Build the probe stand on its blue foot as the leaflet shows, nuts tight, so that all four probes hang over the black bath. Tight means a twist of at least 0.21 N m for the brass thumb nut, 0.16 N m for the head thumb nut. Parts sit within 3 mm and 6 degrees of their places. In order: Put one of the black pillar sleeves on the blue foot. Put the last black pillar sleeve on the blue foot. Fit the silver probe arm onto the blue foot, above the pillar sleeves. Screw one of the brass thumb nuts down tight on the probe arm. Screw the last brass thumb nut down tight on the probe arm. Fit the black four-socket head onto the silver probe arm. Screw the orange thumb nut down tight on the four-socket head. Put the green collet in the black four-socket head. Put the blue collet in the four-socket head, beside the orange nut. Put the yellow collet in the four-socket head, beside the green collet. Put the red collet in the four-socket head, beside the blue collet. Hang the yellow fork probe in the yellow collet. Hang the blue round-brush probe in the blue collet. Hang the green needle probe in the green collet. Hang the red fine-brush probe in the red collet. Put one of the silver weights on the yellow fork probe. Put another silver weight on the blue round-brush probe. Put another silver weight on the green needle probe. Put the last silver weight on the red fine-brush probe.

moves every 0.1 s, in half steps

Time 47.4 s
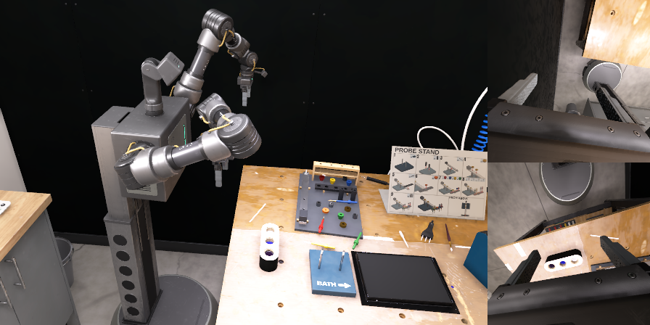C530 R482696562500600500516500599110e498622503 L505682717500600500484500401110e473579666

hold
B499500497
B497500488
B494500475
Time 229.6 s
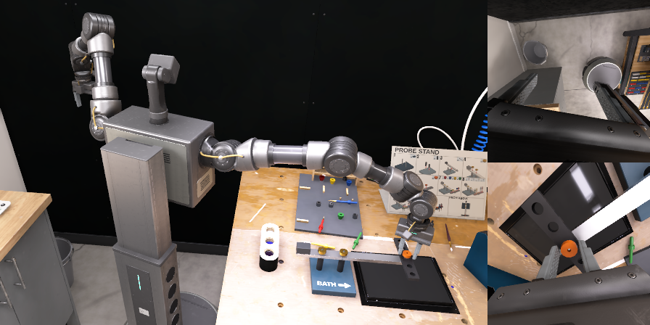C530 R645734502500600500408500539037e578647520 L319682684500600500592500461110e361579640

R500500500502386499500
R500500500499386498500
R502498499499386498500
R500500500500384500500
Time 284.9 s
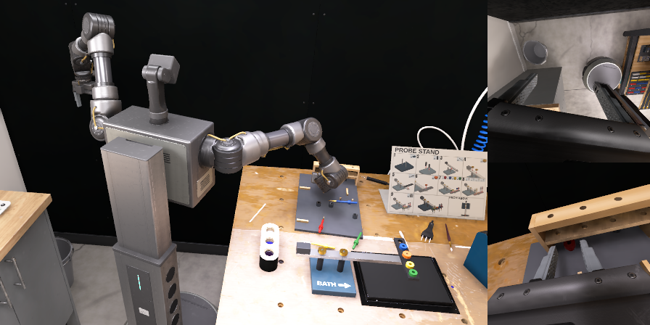C530 R600751654516544588598500482042e564667604 L319682684500600500592500461110e361579640

hold
hold
hold
R502506511
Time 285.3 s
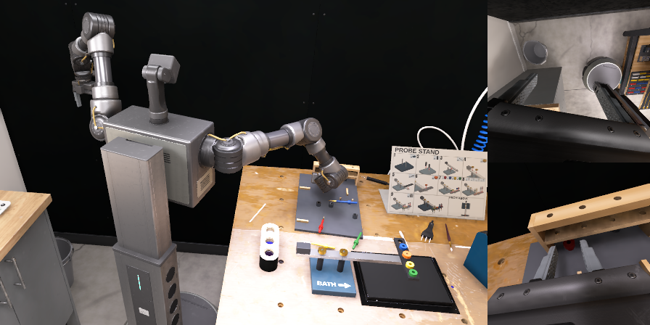C530 R601752654516544588598500482042e564667604 L319682684500600500592500461110e361579640

R503512521e486518515
R503516529e478526524
R505516530e475526526
R505514527500500500500e480524520
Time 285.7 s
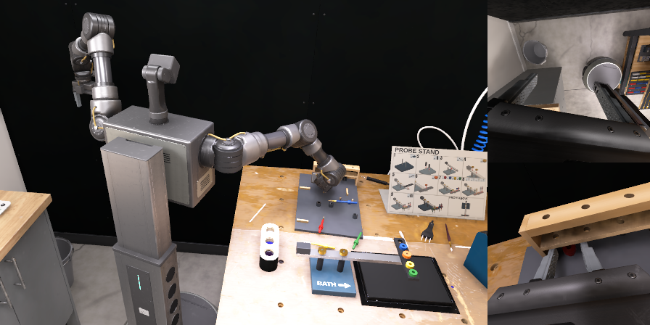C530 R601755660516544589598500482042e560672608 L319682684500600500592500461110e361579640

R504508523e486516512
R502506511e492510507
hold
hold
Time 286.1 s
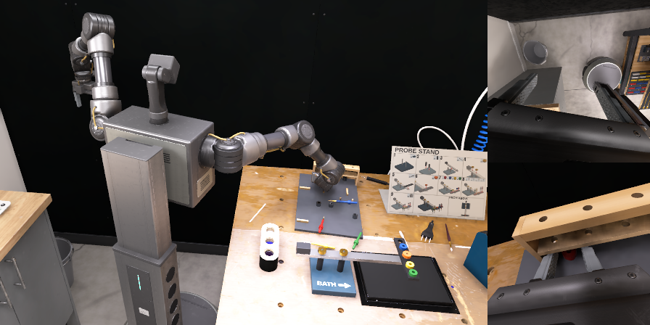C530 R602756662516544589598500482042e558674610 L319682684500600500592500461110e361579640

R500498500500500500480
R500500500
hold
hold
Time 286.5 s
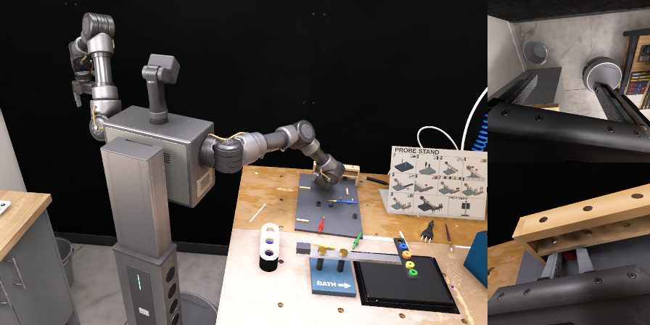C530 R602756662516544589598500482025e558674610 L319682684500600500592500461110e361579640

R500498497
R497492484e497500503
R494484468e497498503
R492474457e505488496
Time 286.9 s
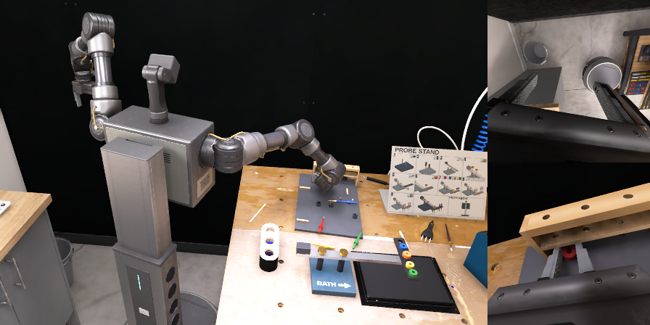C530 R601755659516544588598500482025e558673610 L319682684500600500592500461110e361579640

R492468454
R493466458
R495470470e518472482
R497480484e518472482
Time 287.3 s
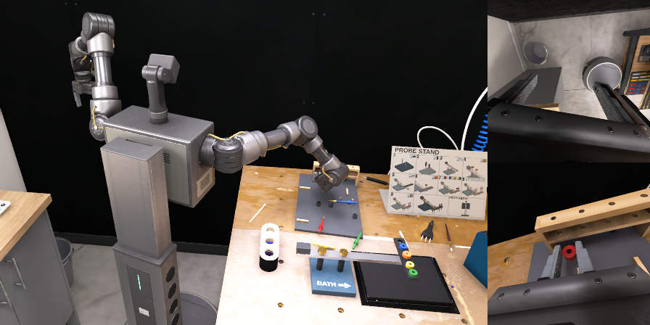C530 R600747650516544588598500482025e560668608 L319682684500600500592500461110e361579640

hold
hold
hold
R507500486494504505500e506482492
